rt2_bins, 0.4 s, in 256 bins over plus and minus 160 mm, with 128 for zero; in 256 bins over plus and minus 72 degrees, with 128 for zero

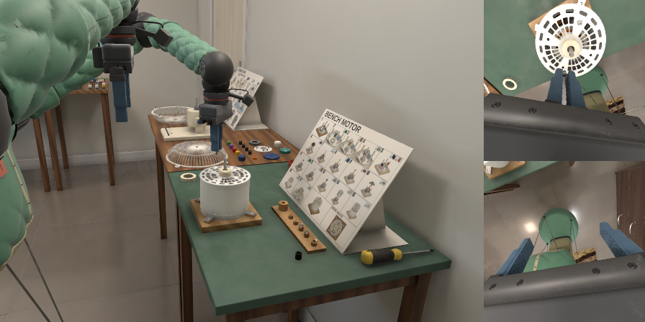R 453 -183 368, 0 0 -100, 0 -100 0, 110. L 673 45 205, 0 0 -100, -55 -83 0, 8. Camera 512 -947 540, 21 91 -35, 98 -22 3

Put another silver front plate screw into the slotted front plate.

0 128 128 128 128 128 128 0 118 134 105 128 128 144 255
